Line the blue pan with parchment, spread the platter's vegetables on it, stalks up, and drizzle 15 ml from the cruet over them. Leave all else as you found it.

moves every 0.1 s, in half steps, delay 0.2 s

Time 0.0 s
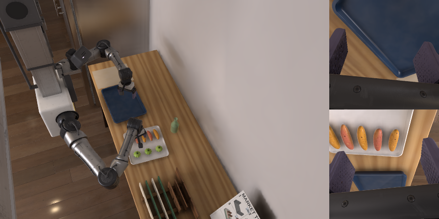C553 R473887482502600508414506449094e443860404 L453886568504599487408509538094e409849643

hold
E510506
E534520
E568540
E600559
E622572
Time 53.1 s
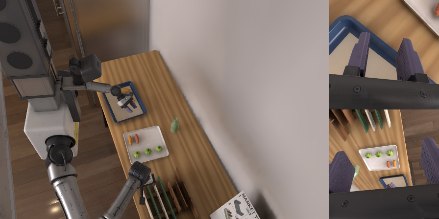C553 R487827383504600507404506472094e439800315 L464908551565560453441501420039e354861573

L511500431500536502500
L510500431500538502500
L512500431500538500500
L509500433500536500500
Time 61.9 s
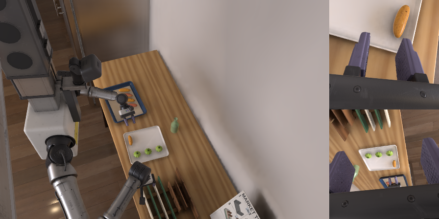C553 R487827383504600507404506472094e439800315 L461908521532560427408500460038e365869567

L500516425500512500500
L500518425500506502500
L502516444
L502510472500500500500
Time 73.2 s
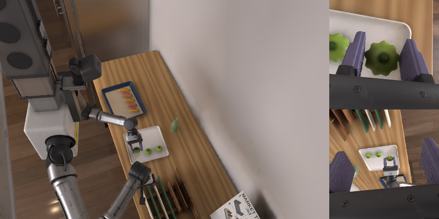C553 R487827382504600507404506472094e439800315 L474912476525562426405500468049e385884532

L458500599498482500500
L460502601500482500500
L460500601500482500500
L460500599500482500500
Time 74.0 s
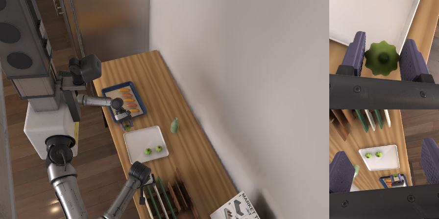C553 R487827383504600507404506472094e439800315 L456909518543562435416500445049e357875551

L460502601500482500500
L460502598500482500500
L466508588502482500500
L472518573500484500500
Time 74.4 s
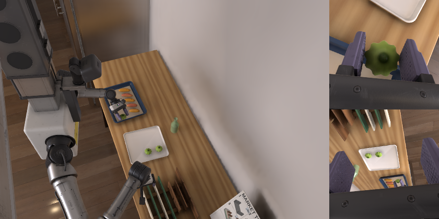C553 R487827383504600507404506472094e439800315 L448909540551562441425500434049e345868558

L481536550500490500500
L488550527
L494554511
L498550502
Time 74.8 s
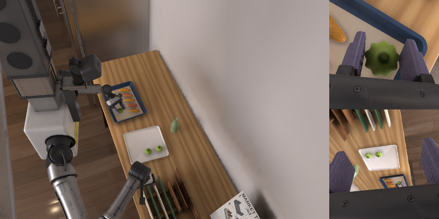C553 R487827383504600507404506472094e439800315 L442915554557562446431500428049e339864559

L500530500
hold
hold
hold
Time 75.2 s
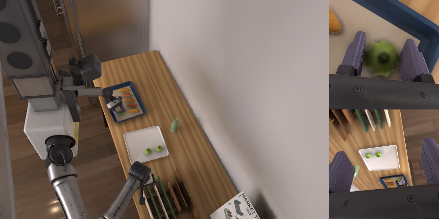C553 R487827382504600507404506472094e439800315 L442923555557562446431500427049e342867556

L500500500500500500512
hold
L500500500
hold
hold
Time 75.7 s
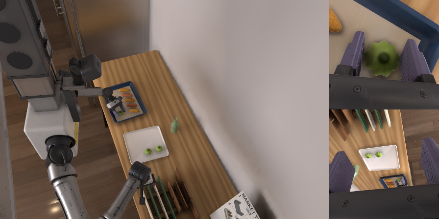C553 R487827383504600507404506472094e439800315 L442923555557562446431500428056e342867556

hold
L500496500
L500474500
L502450498
L512434484500502500500
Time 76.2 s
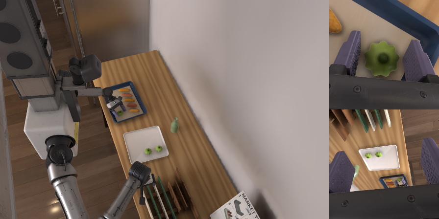C553 R487827383504600507404506472094e439800315 L442922555557562446431500427061e342867557

L528432461500506500505
L543456437498512500500
L553482421498516500500
L558496413498518500500
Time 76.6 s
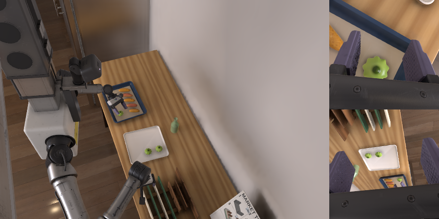C553 R487827383504600507404506472094e439800315 L445909549555563445429500430061e340864560

L558500413498516498500
L558500415498516498500
L558500413498516500500
L560498415500516500500
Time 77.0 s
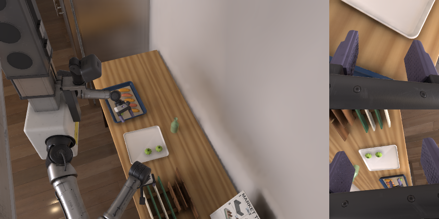C553 R487827383504600507404506472094e439800315 L458908531548561438421500439066e353870559

L558498415500516500500
L556500415498516500500
L556500415498516500500
L558500413500518498500
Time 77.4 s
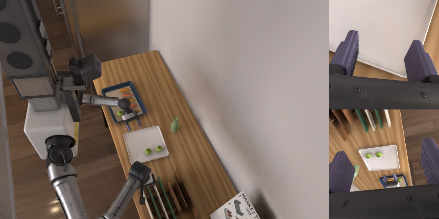C553 R487827383504600507404506472094e439800315 L471908512540561432414499449066e369877553

L558502415500518498500
L556510419498512500500
L553516424
L543518439500502500500
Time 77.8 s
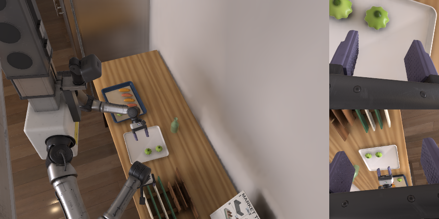C553 R487827383504600507404506472094e439800315 L483909493532560427408500460066e386881545

L530516458
L515510480
L503504494
hold
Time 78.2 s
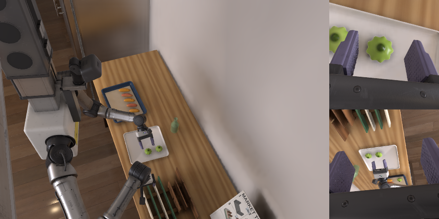C553 R487827382504600507404506472094e439800315 L492913481530560426407500462066e398882534

hold
L505522493
L508544485500498500484
L509550479
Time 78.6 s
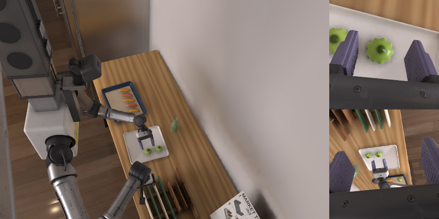C553 R487827383504600507404506472094e439800315 L492913481530560426408500462066e398882534

L506542483
L503526490
hold
hold
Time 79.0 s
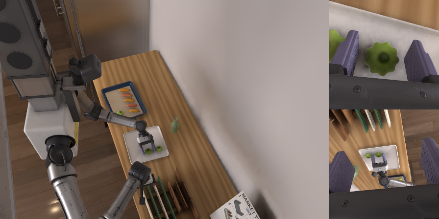C553 R487827382504600507404506472094e439800315 L493923477531560426408500461061e400882530

L500500502500500500460
L500500500500500500460
L500500500500500500490
L500500500500500500490
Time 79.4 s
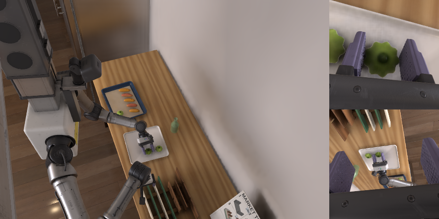C553 R487827383504600507404506472094e439800315 L493923477531560426408500461048e400883529

L500500500500500500490
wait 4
L500472502
L497444506
L482434530
L464442556500498500500
L449466578500496500500
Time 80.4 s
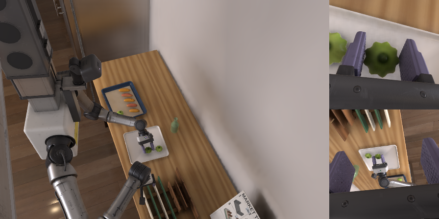C553 R487827382504600507404506472094e439800315 L493917478531560426408500461048e400882531

L444490587500494500500
L441500591498494500500
L441500593498494500500
L443500593500496500500
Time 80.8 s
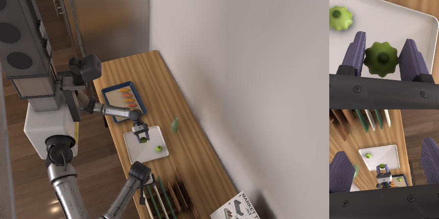C553 R487827383504600507404506472094e439800315 L484909493533561428409500458048e388882542

L443500593500496500500
L441502593500494500500
L441502591500494500500
L441500591500494500500
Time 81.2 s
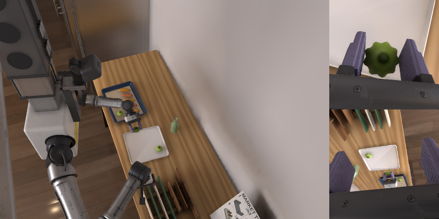C553 R487827383504600507404506472094e439800315 L471909513536560429411500455048e373877554

L443500593500494500500
L441502593500496500500
L441500591500496500500
L441500591500494500500
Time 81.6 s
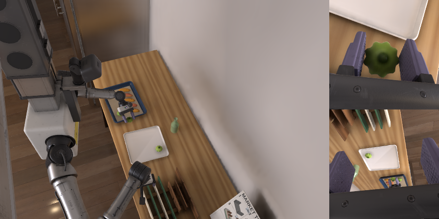C553 R487827383504600507404506472094e439800315 L458909533540560431413500450048e359870563

L441502593500494500500
L443502593500494500500
L445502589500494502500
L449508580
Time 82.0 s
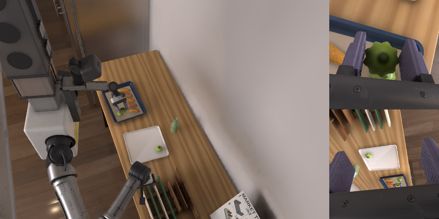C553 R487827383504600507404506472094e439800315 L445909553543560432415500447048e348862568

L456516569500496500500
L471534547
L482552526
L493556509
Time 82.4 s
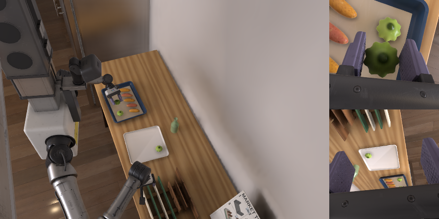C553 R487827383504600507404506472094e439800315 L434911571545560433417500444048e342857571

L498550502
L500530500
hold
hold
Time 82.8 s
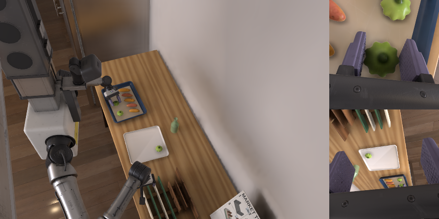C553 R487827383504600507404506472094e439800315 L431922575545560434417500444048e346860569

hold
L500500500500500500513
hold
hold
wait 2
